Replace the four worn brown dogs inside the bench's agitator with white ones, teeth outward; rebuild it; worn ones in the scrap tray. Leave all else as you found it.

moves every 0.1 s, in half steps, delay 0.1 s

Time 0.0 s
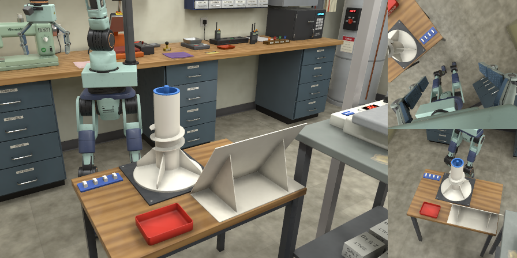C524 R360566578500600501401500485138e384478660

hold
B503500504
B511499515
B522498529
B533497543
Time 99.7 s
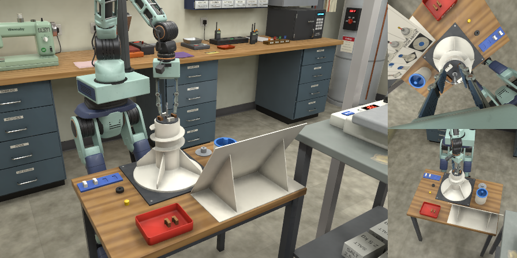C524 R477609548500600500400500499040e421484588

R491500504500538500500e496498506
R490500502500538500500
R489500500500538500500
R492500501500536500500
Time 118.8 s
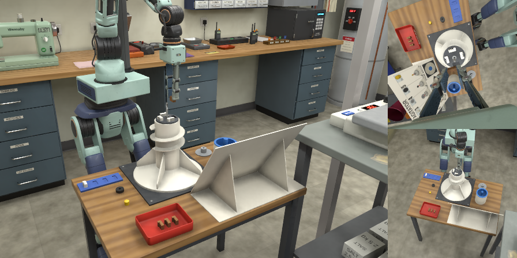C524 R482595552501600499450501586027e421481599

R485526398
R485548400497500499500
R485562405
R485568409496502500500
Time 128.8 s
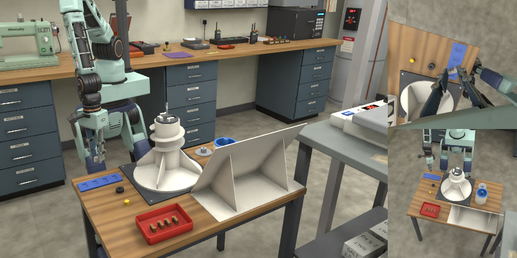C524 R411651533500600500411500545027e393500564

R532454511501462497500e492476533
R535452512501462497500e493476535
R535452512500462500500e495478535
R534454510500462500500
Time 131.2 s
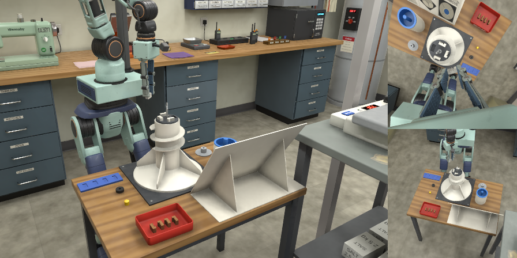C524 R461591550500600500470500405027e394483592

R554478517500462500500
R557490518500462500500
R554504517500462500500
R549522515499462498500
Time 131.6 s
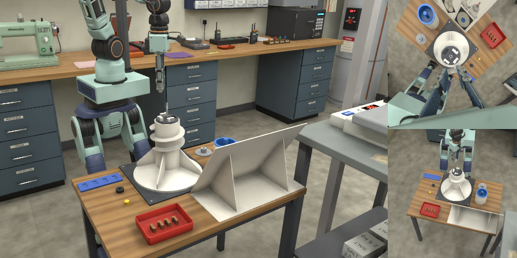C524 R472587554499600500499500400027e397485586

R540538514499462498500
R528550510500462500500
R519556505500464500500e513532447
R510558504501464497500
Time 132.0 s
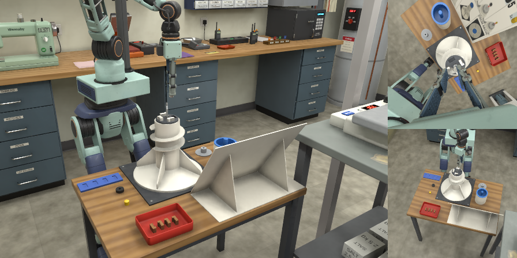C524 R481594557499600500528500404027e402490576

R506558504501466497500
R503550501500476500500
R503542501500488500500
R500534500
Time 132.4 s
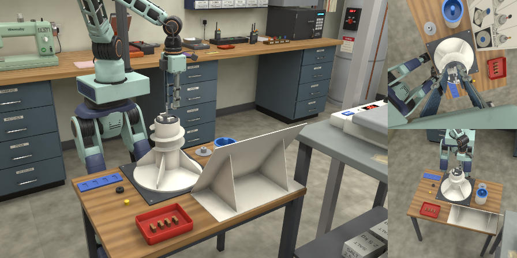C524 R483606557500600500549500413027e405496566

R500526500
R500514500
R500504500
hold
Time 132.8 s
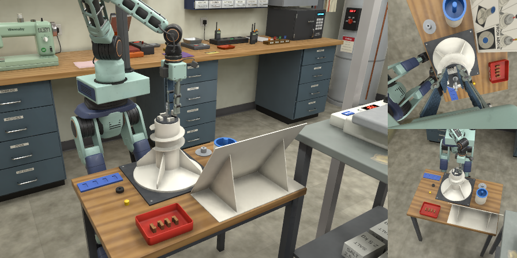C524 R483612557500600500551500414027e407498564

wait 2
R497502499
hold
R499506498
R500508500
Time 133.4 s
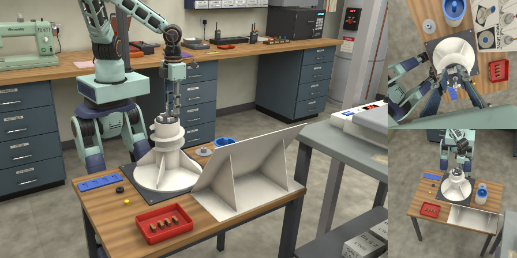C524 R482613557500600500551500414027e406498564

R500510500
R500510500
R500510500
R500510500
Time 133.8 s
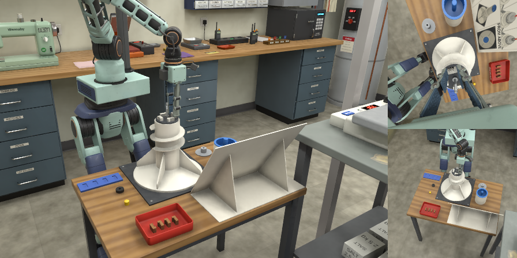C524 R482615557500600500551500414027e407499563

R500506500
hold
hold
R500500500500500500513
hold
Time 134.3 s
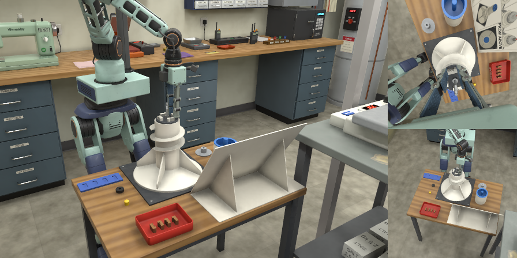C524 R483616557500600500551500414027e408500562

hold
hold
hold
hold
R500486500500500500506
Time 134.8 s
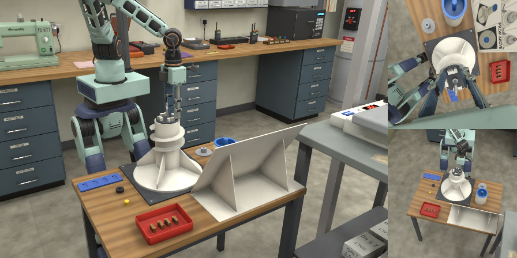C524 R482616557500600500551500414040e408500562

R501472502
R507470512
R517480526500502500500e510492509
R534502547500506500500e536496503
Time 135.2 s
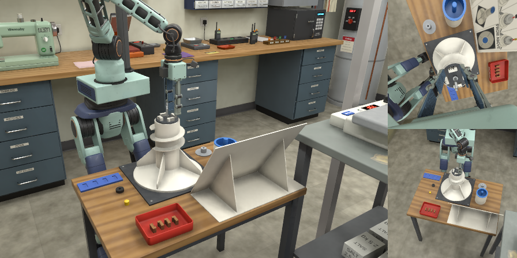C524 R483611558500600500551500414046e407498565

R549524567500510500500e561502501
R554542575500512500500e575510500
R554550575500514500500e584516498
R553558573500514500500e588522499
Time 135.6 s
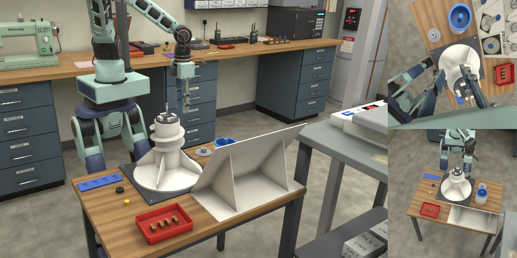C524 R492616571500600500545500411046e418498565

R553564571500514500500e591528502
R549570568501514497500e590532504
R545572564501512497500e589536507
R541578559499512498500e588544510
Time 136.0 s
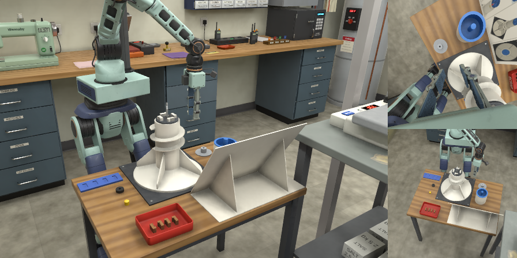C524 R503630587499600500535500406046e439504565

R540584555499514498500e588550514
R532590547502514499500
R528592538501512497500
R520590528499512498500
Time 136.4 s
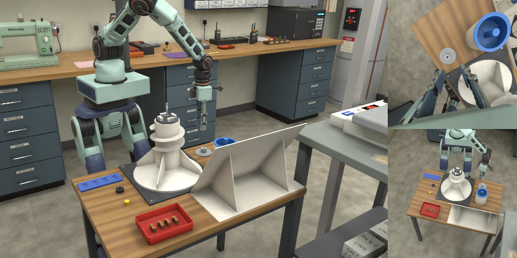C524 R512648599499600500525500403046e458515568

R513584521499510498500
R507566508499506498500
R503546501
R500532500502502499500e511524495
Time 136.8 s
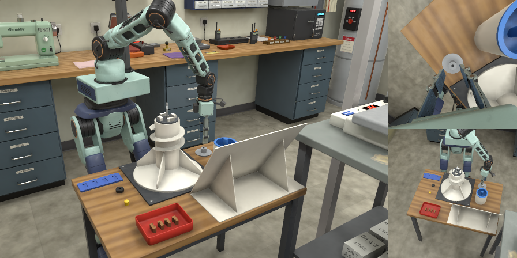C524 R515667603499600500518500402046e471527572

R498526501e509522494
R500514500e504508498
Re503504503
R500500500
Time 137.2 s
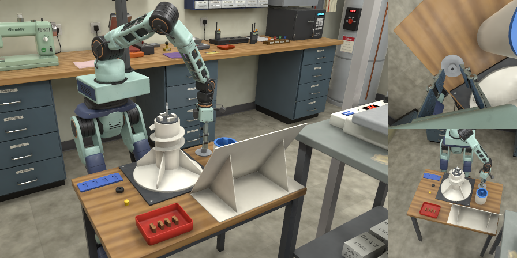C524 R515672603500600501517501402046e473531572

hold
hold
R502506499
R502512499
R502518499
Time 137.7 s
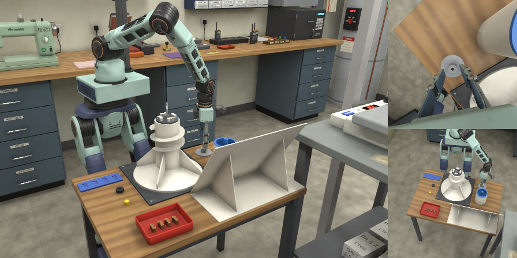C524 R515673603500600500517500402046e474531572

R502522499
R500520500
R500516500
R500508500
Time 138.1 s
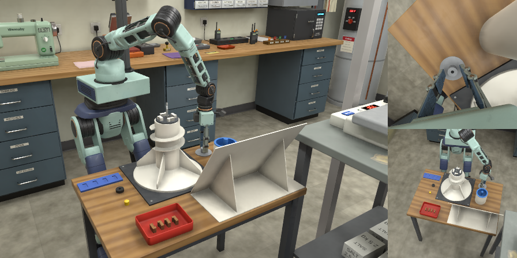C524 R515677603500600501518501402046e476534572

hold
hold
hold
R500500500499500498468
hold
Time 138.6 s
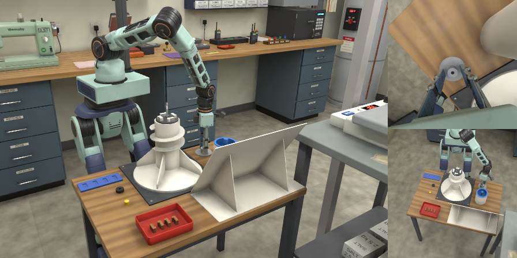C524 R515678603500600500517501402046e476535573

hold
hold
hold
hold
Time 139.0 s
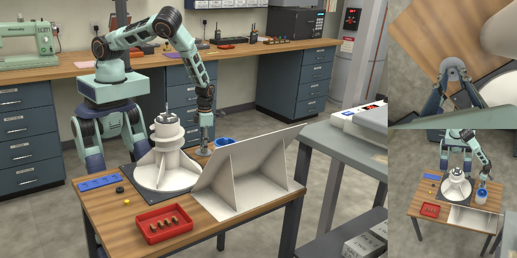C524 R515678603501600500517500402027e476535573

hold
hold
R500486500
R499466498500498500500e483480490
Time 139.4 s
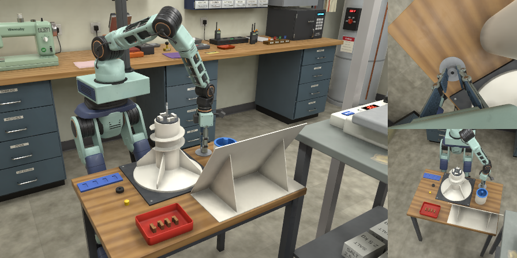C524 R515678603501600500517500402026e476535573

R497440497501492502500e467462483
R496416495501484502500e457448485
R492402490500478500500e444438484
R487398484500476500500e437438483
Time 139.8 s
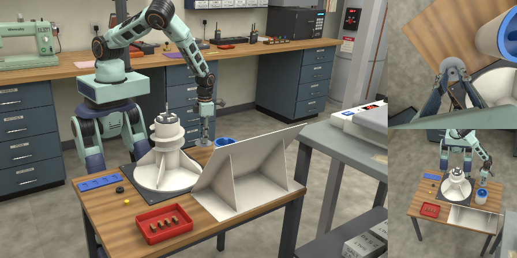C524 R515663603501600500526500403026e470526571

R482398477501474502500e430442483
R478400472501474502500e424444483
R474400467501474502500e419448486
R469402461498474501500e415452487
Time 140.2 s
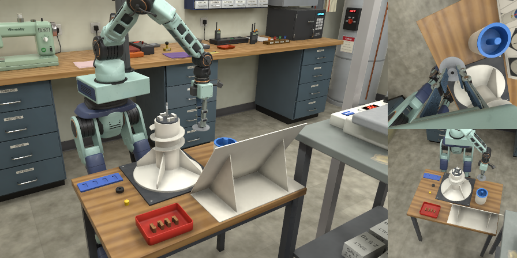C524 R511640597501600500544500410026e454512567

R465406456499474503500e412456490
R461412453501474502500e411460493
R459416447501474502500e408466496
R455420443501474502500e409472498
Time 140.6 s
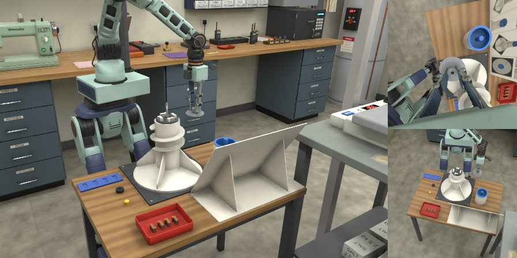C524 R503620588501600500560499420026e435502566

R452422440501474502500e409478500
R450426436500474500500e412484501
R447430433500472500500e414492500
R446438431501474502500e419500498
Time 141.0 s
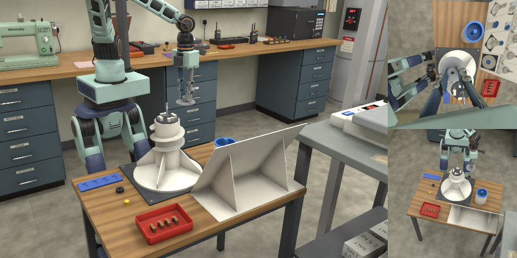C524 R492603574501600500575499434026e414497566

R442442426499474503500e421506497
R443450428499476503500
R450464436501480502500
R461482447500486500500
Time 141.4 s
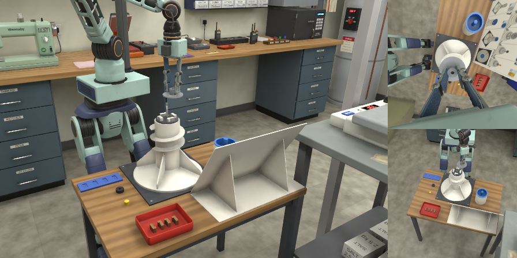C524 R480591559500600500586500449026e397497566

R476504469
R490522487498498501500
R498528496
R500526500
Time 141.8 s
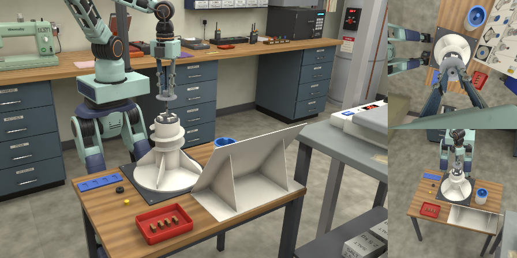C524 R476593553500600500588500453026e391500564

R500514500
hold
R500500500
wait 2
R500502500
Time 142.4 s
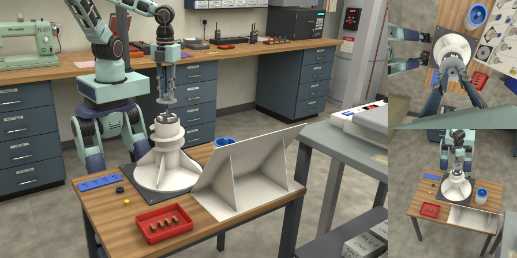C524 R476596553500600500588500453026e392500564

R502504499
R502506499
R500508500
R499510503
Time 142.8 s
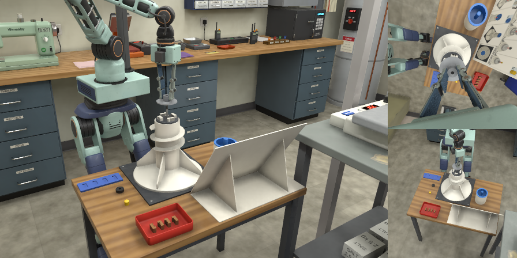C524 R476597553500600500588500453026e392500563

R501510502
R500510500
R499510498
hold
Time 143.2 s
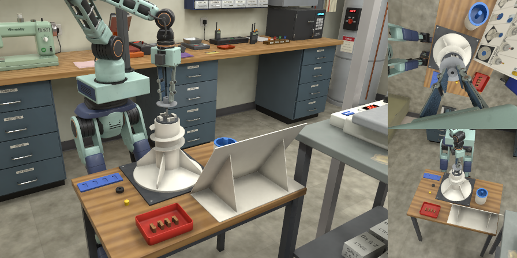C524 R476599553500600500588500453026e393501563

hold
hold
R500510500
R500522500
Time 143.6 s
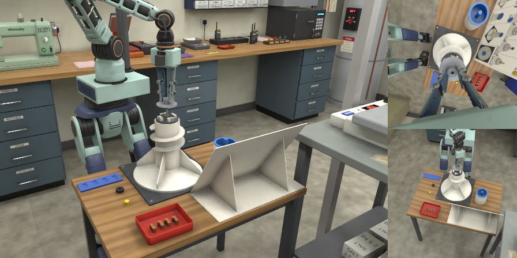C524 R476600553500600500588499453026e393501562

R500532500e507514484
R501534502
R500532500
R500528500
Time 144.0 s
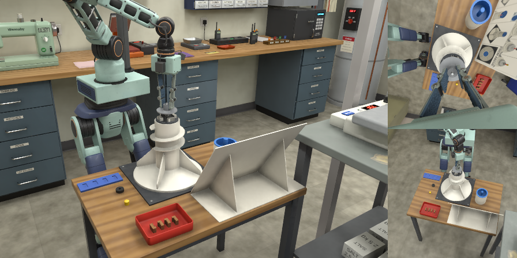C524 R476607553500600500588500453026e394503560

R500520500
R500514500
R500506500
hold
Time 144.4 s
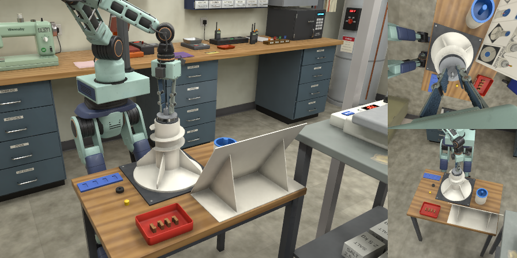C524 R476611553500600500588500453026e396505558

hold
R500500500500500500520
hold
hold
hold
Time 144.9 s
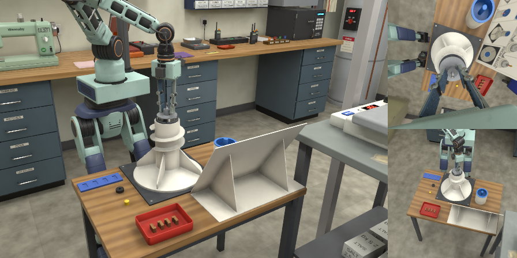C524 R476611553500600500588500453039e396505558

hold
hold
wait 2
R500486500
R500472500
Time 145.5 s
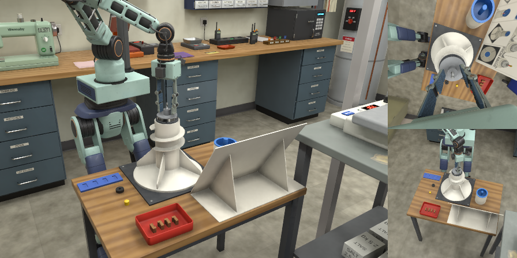C524 R476610553500600500588500453046e396505558

R494466496
R484470487501498502500
R463488472501492502500
R440508458502488499500e441520498
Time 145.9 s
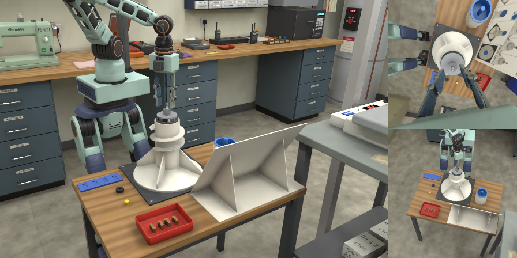C524 R474604551500600500589500455046e393503561

R425526448502484499500e431532494
R421540444500482500500e434536492
R423552443498480501500e441538492
R426560446498480501500
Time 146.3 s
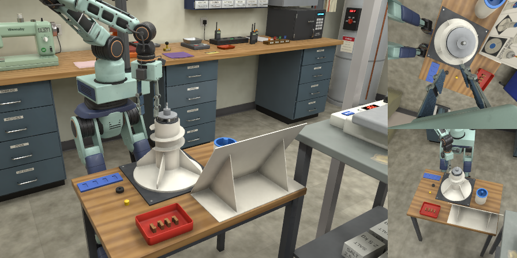C524 R458610540500600500594500466046e379508560

R431570452500480500500
R439576456500480500500
R445582460498480501500e470554480
R452588466498482501500e476552479
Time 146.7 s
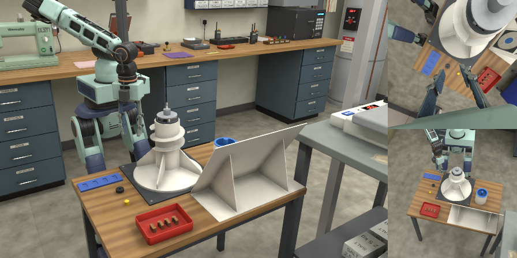C524 R443626529501600501598499481046e368518557

R457594470498480501500e482556477
R465598473498480501500e488560475
R473602481498480501500e493564473
R479604485498482501500e499564472
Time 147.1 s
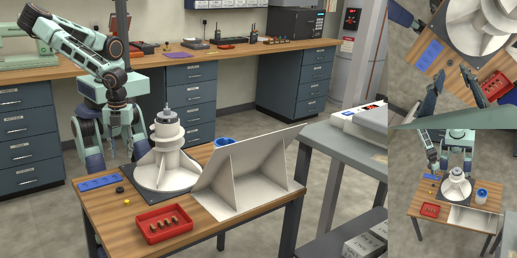C524 R435647523500600501600500496046e364531552

R487594490498484501500e503560475
R493586492498484501500e506556478
R497568497e507542484
R497546499497496499500e504530490
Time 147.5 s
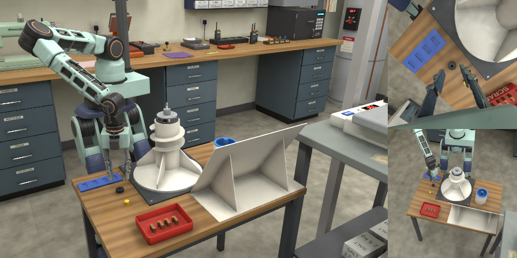C524 R432668520500600501600500508046e364546546

R498532501
R500526500500500500500
R502514499
R501504502
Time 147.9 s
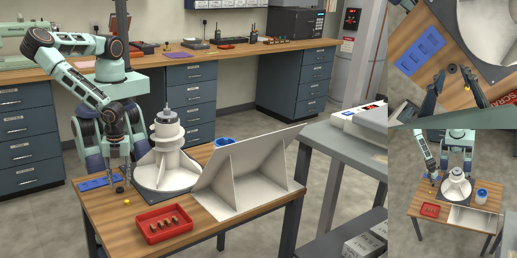C524 R432675520500600500600500509046e365551544

hold
hold
R500510500
R498520501
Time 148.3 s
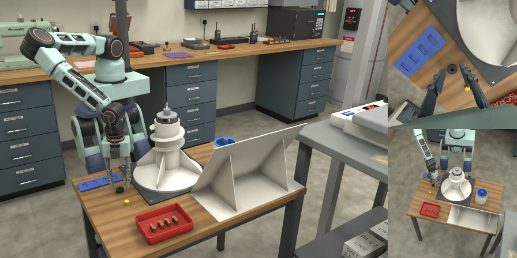C524 R432675521500600500600500509046e366551544

R498524501
R500522500
R502512499
hold
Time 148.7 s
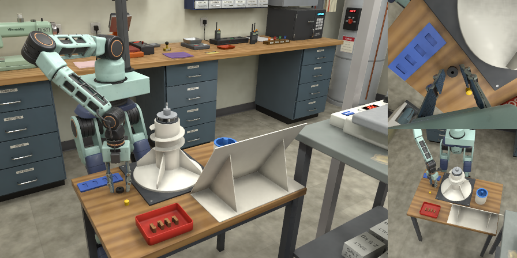C524 R432680521500600500600500509046e367554543

hold
R499500498500500500460
R500500496500500500460
R501500497500500500460
R502500499500500500465
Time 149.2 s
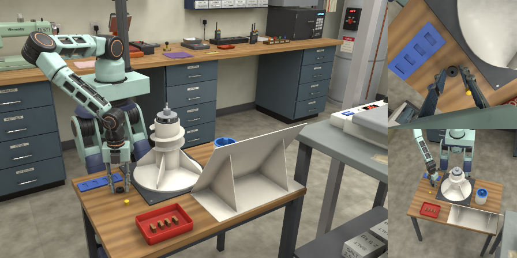C524 R432680520500600500600500509035e367554543

R500500500
hold
hold
R500488500e493494505
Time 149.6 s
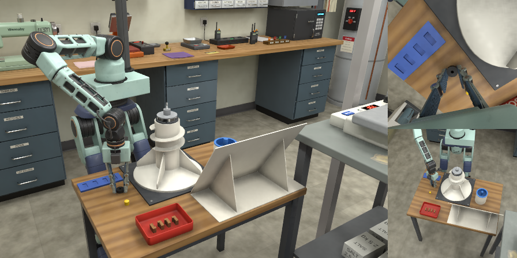C524 R432680520500600500600500509029e367554543

R500470500500498500500e490484508
R503444501500492500500e492462512
R506422504500484500500e492446516
R513408510500476500500e493440520
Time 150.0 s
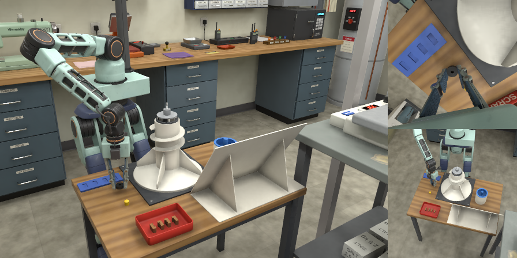C524 R432674520500600500599500511029e366550544

R518402512500470500500e496440521
R524402516503470501500e504440520
R528404521503470501500e506446519
R534406525502468499500e508452519
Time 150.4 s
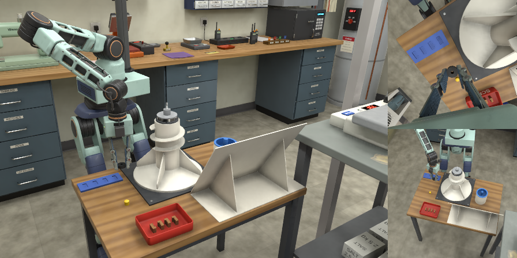C524 R436652523500600499595500531028e365537549

R539408527500470500500e509454518
R543412530500470500500e514460514
R545416531502470499500e520464511
R548416534502470499500e521466509
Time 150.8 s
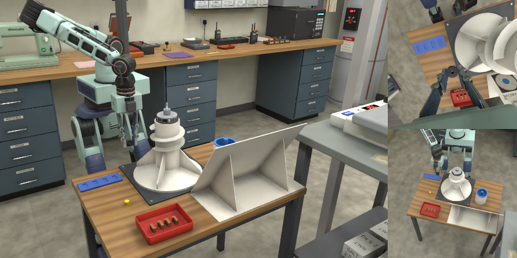C524 R444632529500600499585501553028e366526553

R552416537503468501500e524470505
R554420538501470502500e529474501
R557424539500470500500e532478500
R560426541502470499500
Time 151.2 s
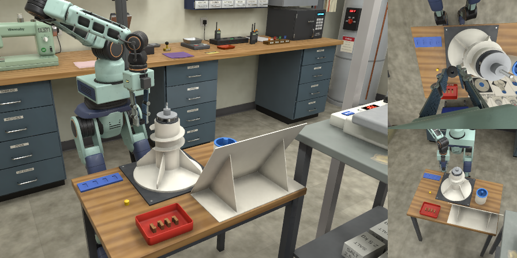C524 R454614537500600499571501571028e372519555

R560430542502470499500
R563434543500470500500
R561444544500472500500
R554458538502480499500
